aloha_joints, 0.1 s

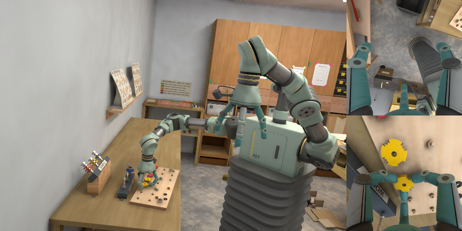R joints 62 78 -78 101 -126 91 95, 400 -487 21, 0 0 -100, 13 99 0, 33, tips 0 -24 132, 21 12 131, -21 12 131. L joints 132 0 -127 25 -104 152 -131, 562 113 503, 0 0 -100, 0 -100 0, 142, tips 0 82 147, 71 -41 147, -71 -41 147. Torso joints 411. Base. Camera 1254 513 711, -69 -69 -22, -72 69 10
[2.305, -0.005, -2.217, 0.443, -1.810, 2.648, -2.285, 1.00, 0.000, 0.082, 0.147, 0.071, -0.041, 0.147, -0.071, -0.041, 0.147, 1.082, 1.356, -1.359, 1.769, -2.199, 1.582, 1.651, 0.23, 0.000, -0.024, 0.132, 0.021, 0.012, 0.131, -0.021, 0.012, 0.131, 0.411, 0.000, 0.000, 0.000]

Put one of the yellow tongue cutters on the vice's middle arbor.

[2.306, -0.004, -2.216, 0.445, -1.810, 2.647, -2.283, 1.00, 0.000, 0.082, 0.147, 0.071, -0.041, 0.147, -0.071, -0.041, 0.147, 1.097, 1.364, -1.354, 1.782, -2.201, 1.605, 1.643, 0.12, 0.000, -0.016, 0.127, 0.007, 0.004, 0.123, -0.008, 0.005, 0.123, 0.411, 0.000, 0.000, 0.000]
